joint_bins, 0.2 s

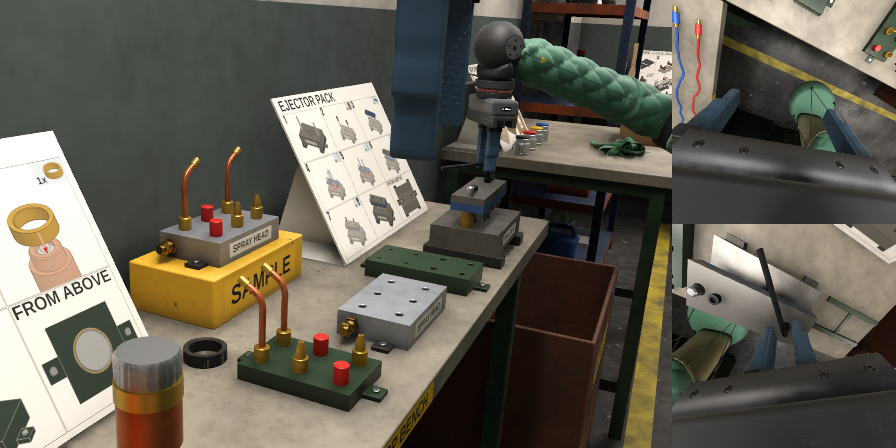R joints 115 84 -93 126 -75 106 15, 531 -473 152, 0 0 -100, 47 -88 0, 22. L joints 148 73 -109 115 -59 116 -134, 515 451 351, 0 0 -100, 0 -100 0, 110. Torso joints 506. Camera 465 835 403, 24 -93 -28, -96 -27 4

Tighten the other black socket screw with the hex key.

127 128 128 128 127 127 128 51 128 128 128 128 128 128 128 255 128
